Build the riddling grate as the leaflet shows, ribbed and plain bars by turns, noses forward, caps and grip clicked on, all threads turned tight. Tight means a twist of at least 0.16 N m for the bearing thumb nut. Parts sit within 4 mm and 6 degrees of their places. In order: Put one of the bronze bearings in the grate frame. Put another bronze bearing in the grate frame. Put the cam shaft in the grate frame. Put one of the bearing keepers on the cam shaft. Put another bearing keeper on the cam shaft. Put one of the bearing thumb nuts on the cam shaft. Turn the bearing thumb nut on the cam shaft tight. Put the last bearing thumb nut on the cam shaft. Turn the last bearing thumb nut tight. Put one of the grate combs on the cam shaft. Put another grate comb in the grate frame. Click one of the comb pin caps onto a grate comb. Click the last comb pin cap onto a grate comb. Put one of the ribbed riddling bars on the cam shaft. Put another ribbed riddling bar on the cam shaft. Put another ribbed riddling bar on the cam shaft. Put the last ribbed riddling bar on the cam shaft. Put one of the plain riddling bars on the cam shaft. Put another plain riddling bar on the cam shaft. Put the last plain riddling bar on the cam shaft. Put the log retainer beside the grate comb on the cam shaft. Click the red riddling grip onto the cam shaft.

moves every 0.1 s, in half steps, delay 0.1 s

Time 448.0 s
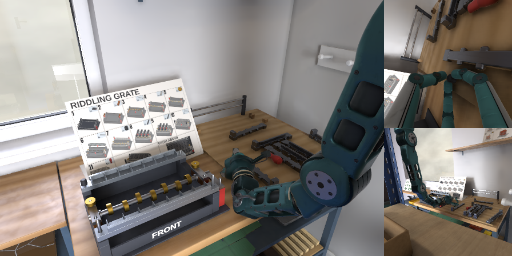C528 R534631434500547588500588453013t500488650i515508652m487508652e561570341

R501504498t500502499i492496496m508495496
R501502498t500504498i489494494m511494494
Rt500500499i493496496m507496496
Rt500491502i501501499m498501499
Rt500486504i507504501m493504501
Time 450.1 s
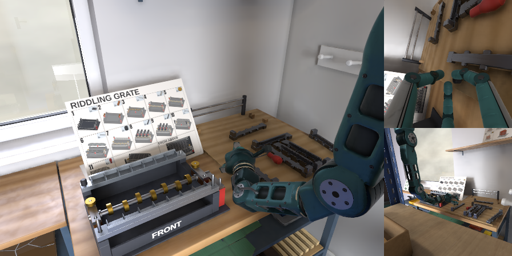C528 R535626434501551586498586449016t500483650i514508649m486508649e565571336

R497488503471514507500
R497492501468514508500t500497501
R497494503468514508500
R498494504468514508500
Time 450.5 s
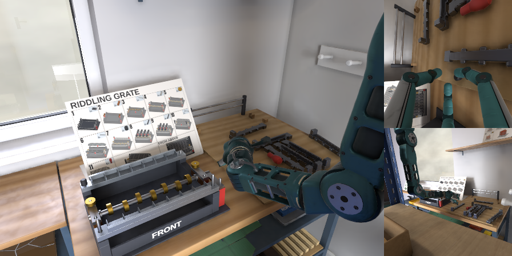C528 R534624434505568573487573433031t500477652i520512652m480512652e567571333

R500494504466514507500
R501494503466514507500
R499496502466514507500
R498496504466514509500
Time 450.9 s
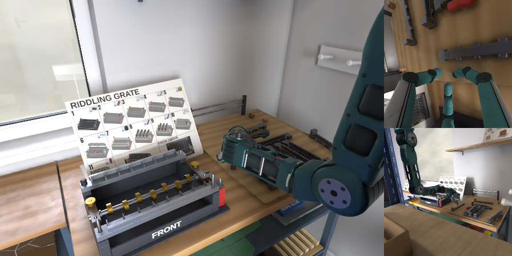C528 R534624434507583555476555420031t500476652i521512652m479512652e565570336

R500496504466516509500
R501496503466514507500
R500494504466514507500
R500494504468514508500
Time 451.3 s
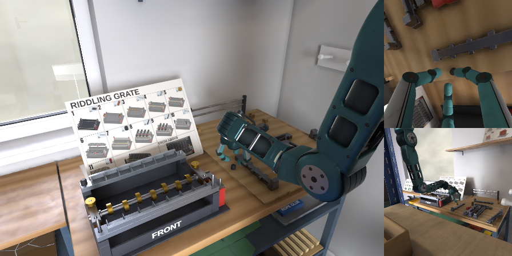C528 R534623434506594532465532412031t500476652i521512652m479512652e560570343

R500496504468514508500
R501496503471514507500
R498494504475512507500
R499496502479508504500
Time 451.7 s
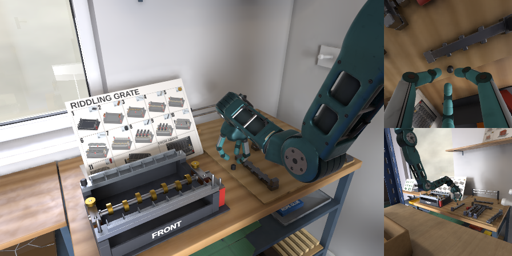C528 R534622435502599511455511412031t500476652i521512652m479512652e556568353

R501498503483506504500
R502498501488506502500
R500498500495504502500
hold
